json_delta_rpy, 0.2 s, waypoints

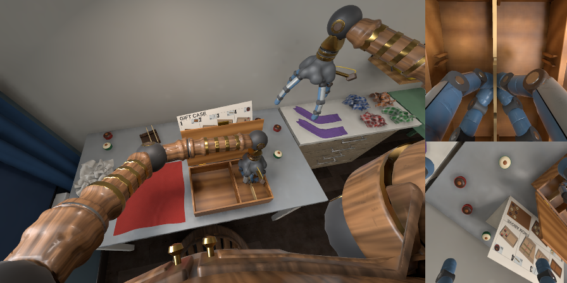R 584 -503 415, 0 0 -100, 0 100 0, 195, tips 0 -110 179, 109 0 179, 0 109 179, -109 0 179. L 391 -269 71, -21 1 -98, -68 71 16, 4, tips 0 10 177, 11 -3 178, 1 -13 177, -10 0 177. Base. Camera 107 -19 910, 55 -11 -83, -19 -98 0

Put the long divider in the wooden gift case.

{"right": {"position": {"x": 0.1, "y": 0.0, "z": -0.3}}, "left": {"position": {"x": 0.2, "y": -0.5, "z": 0.2}, "rotation": {"roll": 0.0, "pitch": 0.0, "yaw": 0.1}, "grip": 0.00, "thumb": {"thumb_x": 0.0, "thumb_y": -17.4, "thumb_z": -11.3}, "index": {"index_x": -28.2, "index_y": 3.1, "index_z": -19.3}, "middle": {"middle_x": -1.5, "middle_y": 25.6, "middle_z": -17.6}, "ring": {"ring_x": 26.1, "ring_y": -1.4, "ring_z": -18.1}}, "base": {"forward": 0.0, "left": 0.3, "turn_left": 0.0}}
